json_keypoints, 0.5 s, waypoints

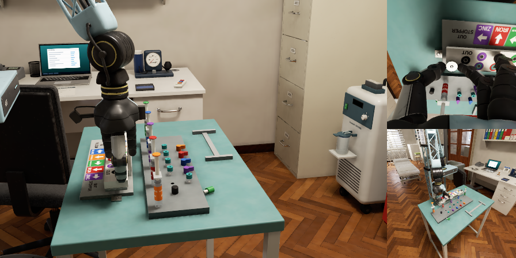R 457 -360 62, 0 0 -100, 10 100 0, 26, tips 0 -25 176, 30 103 173, 0 24 178, -30 104 172. Camera 394 -1228 466, 25 91 -34, 96 -27 -1
{"arm": {"points": [457.4, -359.1, 181.7, 454.9, -382.4, 61.8, 459.4, -336.8, 61.6], "thumb": [0.0, -25.1, 175.9], "index": [30.3, 102.8, 172.8], "middle": [0.0, 24.0, 178.5], "ring": [-30.3, 104.4, 171.9]}}

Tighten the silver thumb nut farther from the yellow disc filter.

{"arm": {"points": [455.4, -358.3, 181.5, 470.7, -373.5, 61.6, 440.1, -344.2, 61.4], "thumb": [0.0, -23.2, 175.7], "index": [30.3, 124.8, 156.8], "middle": [0.0, 21.8, 178.0], "ring": [-30.3, 124.8, 156.6]}}
